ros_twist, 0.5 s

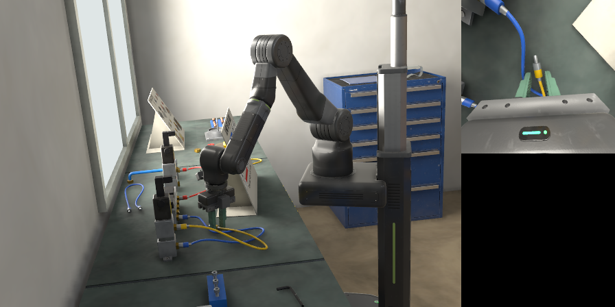R 369 440 16, 7 -5 -100, -54 -84 0, 27. Base. Camera -164 1883 678, 30 -92 -27, -95 -29 -8

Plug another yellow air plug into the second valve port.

twist: {linear: {x: 0.021, y: -0.015, z: -0.004}, angular: {x: -0.05, y: -0.08, z: 0.12}}
gripper: {position: 0.027}
cmd_vel: {linear: {x: 0.000, y: 0.000}, angular: {z: 0.000}}
